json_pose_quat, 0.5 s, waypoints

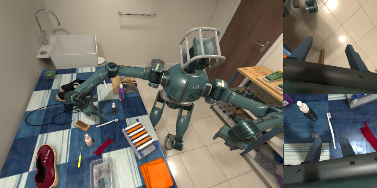R 415 -487 901, -37 38 -85, 71 70 1, 40. L 397 246 988, -24 9 -97, 35 94 0, 77. Base. Camera 844 -123 1594, -70 -16 -69, -31 94 10
{"right": {"position": [0.415, -0.487, 0.901], "rotation": [0.252, -0.370, -0.888, -0.108], "gripper": 0.040}, "left": {"position": [0.397, 0.246, 0.988], "rotation": [0.127, -0.177, -0.976, -0.024], "gripper": 0.077}, "base": [0.000, 0.000, 0.000]}

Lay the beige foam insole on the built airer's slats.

{"right": {"position": [0.399, -0.464, 0.925], "rotation": [0.254, -0.369, -0.887, -0.110], "gripper": 0.060}}
